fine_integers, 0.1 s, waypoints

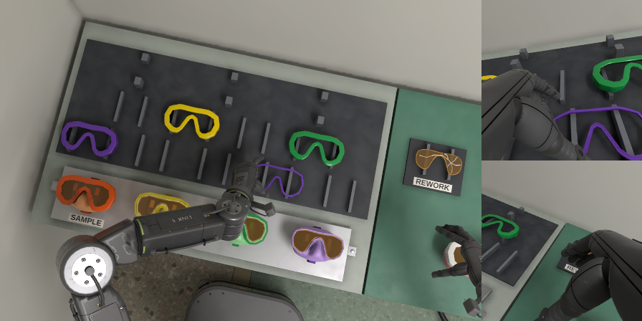R 483 -319 191, -1 46 -89, 100 3 0, 81, tips 12 -9 104, 18 87 105, 3 88 106, -10 88 102, -23 85 88. L 577 71 55, 15 -46 -88, -94 -34 2, 54, tips 13 6 105, 13 -85 105, 5 -37 63, -9 -34 56, -18 -33 50. Base. Camera 446 114 1146, 14 2 -99, 21 -98 1
48252,-31929,19068,-19276,-19785,-4640,8060,1227,-870,10380,1761,8714,10492,332,8773,10553,-1041,8821,10228,-2313,8460,8756,57706,7087,5546,22805,-15897,5704,5437,1265,622,10456,1269,-8478,10493,536,-3671,6262,-870,-3373,5572,-1819,-3280,5010,0,0,0

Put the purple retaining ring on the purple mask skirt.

48300,-31912,19029,-19288,-19797,-4622,8060,1213,-866,10354,1751,8646,10471,337,8789,10551,-1034,8856,10228,-2346,8630,8653,57769,7042,2380,22750,-15890,5689,5546,1219,670,10488,1198,-8512,10516,537,-3620,6270,-878,-3378,5588,-1767,-3284,5071,32,13,1
